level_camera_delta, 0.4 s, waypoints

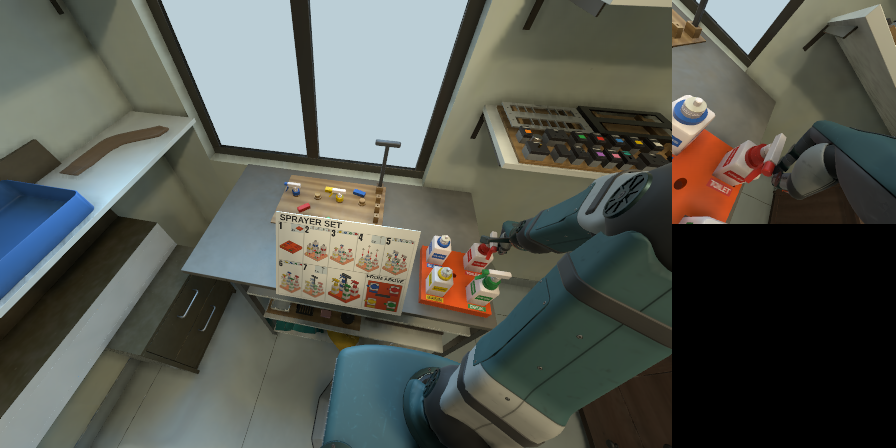R 486 626 393, 15 99 -7, 44 -1 90, 0, tips 13 41 123, 18 51 126, 7 45 63. Base. Camera 825, 0 79 61, 100 0 0

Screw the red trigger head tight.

R469501511499493500500t503514495i501484493m500500502 B500500500
